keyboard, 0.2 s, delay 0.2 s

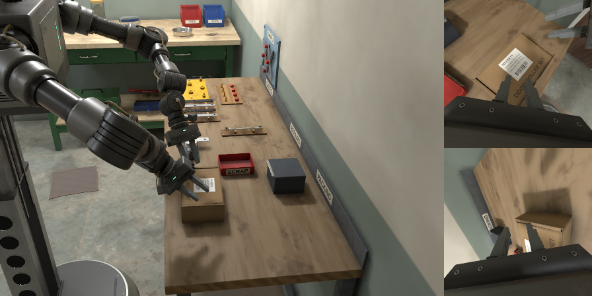R -57 762 999, 70 71 9, -70 71 -8, 34. L -93 764 1173, 34 77 -54, -85 0 -53, 29. Base. Camera 1742, 1 52 86, 100 -1 0

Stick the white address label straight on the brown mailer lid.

R> a4 r6 s5 z28 L> a14 r15 w25 z33
